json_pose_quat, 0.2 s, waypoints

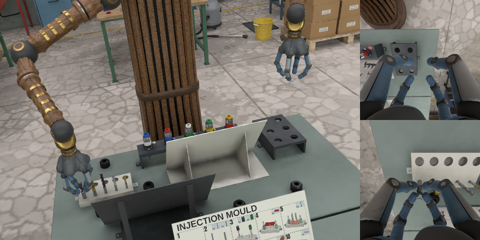R 595 -510 908, 0 1 -100, 70 71 1, 26, tips 0 -24 178, 22 0 177, 0 22 177, -23 0 177. L 397 519 1129, 0 0 -100, -71 71 0, 58, tips 0 39 179, 39 0 179, 0 -38 179, -39 0 178. Base. Camera 1788 -273 1884, -84 14 -53, 23 97 -10
{"right": {"position": [0.595, -0.510, 0.908], "rotation": [0.003, -0.380, -0.925, -0.005], "gripper": 0.026, "thumb": [0.000, -0.024, 0.178], "index": [0.022, 0.000, 0.177], "middle": [0.000, 0.022, 0.177], "ring": [-0.023, 0.000, 0.177]}, "left": {"position": [0.397, 0.519, 1.129], "rotation": [0.003, -0.383, 0.924, 0.001], "gripper": 0.058, "thumb": [0.000, 0.039, 0.179], "index": [0.039, 0.000, 0.179], "middle": [0.000, -0.038, 0.179], "ring": [-0.039, 0.000, 0.178]}, "base": [0.000, 0.000, 0.000]}

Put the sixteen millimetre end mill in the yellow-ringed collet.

{"right": {"position": [0.594, -0.511, 0.889], "rotation": [0.001, -0.381, -0.925, -0.005], "gripper": 0.009, "thumb": [0.000, -0.016, 0.177], "index": [0.012, 0.000, 0.176], "middle": [0.000, 0.014, 0.175], "ring": [-0.013, 0.000, 0.176]}, "left": {"position": [0.397, 0.520, 1.128], "rotation": [-0.001, -0.380, 0.925, 0.001], "gripper": 0.057, "thumb": [0.000, 0.039, 0.178], "index": [0.038, 0.000, 0.178], "middle": [0.000, -0.038, 0.178], "ring": [-0.038, 0.000, 0.178]}, "base": [0.000, 0.000, -0.001]}
